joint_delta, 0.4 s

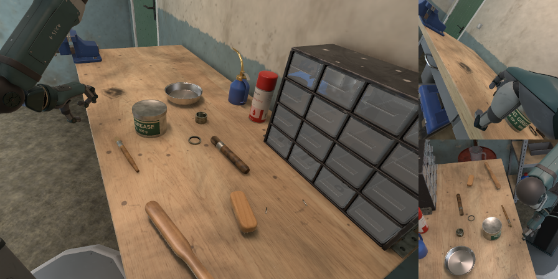R joints 9 96 135 -114 4, 331 -23 57, 44 -2 -90, 88 -19 43, 38, tips 16 9 118, 15 81 115, 6 44 74. Torso joints 935. Camera -154 -522 442, 77 17 -61, 28 -96 9

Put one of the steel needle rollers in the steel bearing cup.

R665470518549505472t502522489i503482493m500500500
